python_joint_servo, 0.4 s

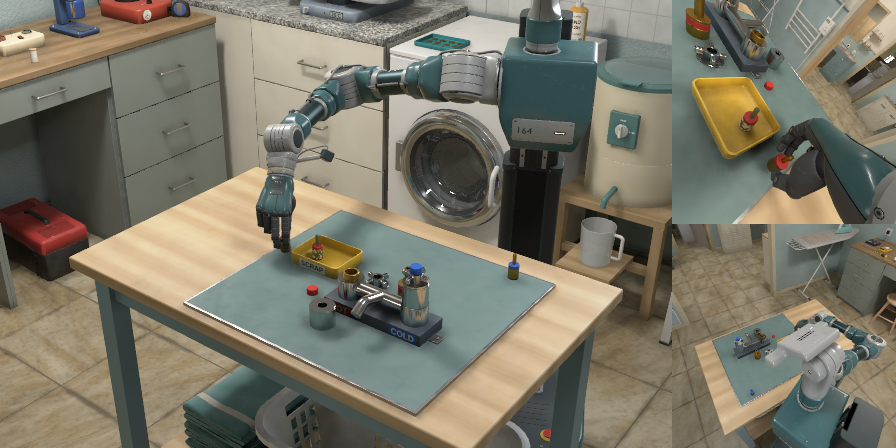R joints 120 119 -124 106 85 -51 -18, 350 -514 38, 0 1 -100, 100 10 0, 27, tips 15 27 124, 24 70 125, 6 69 125, -10 40 65, -21 40 59. Torso joints 671. Base. Camera 2014 59 1001, -85 -23 -47, -26 97 -1
arm.servo_j([2.095, 2.083, -2.162, 1.854, 1.490, -0.898, -0.316])
arm.gripper.move(0.027)
arm.move_thumb(0.015, 0.027, 0.124)
arm.move_index(0.024, 0.070, 0.125)
arm.move_middle(0.006, 0.069, 0.125)
arm.move_ring(-0.010, 0.040, 0.065)
arm.move_little(-0.021, 0.040, 0.059)
torso.move(0.671)
base.move(0.000, 0.000, 0.000)

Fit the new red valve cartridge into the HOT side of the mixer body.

arm.servo_j([2.095, 2.083, -2.161, 1.855, 1.489, -0.899, -0.315])
arm.gripper.move(0.019)
arm.move_thumb(0.015, 0.031, 0.125)
arm.move_index(0.024, 0.064, 0.126)
arm.move_middle(0.006, 0.064, 0.126)
arm.move_ring(-0.010, 0.040, 0.067)
arm.move_little(-0.021, 0.039, 0.060)
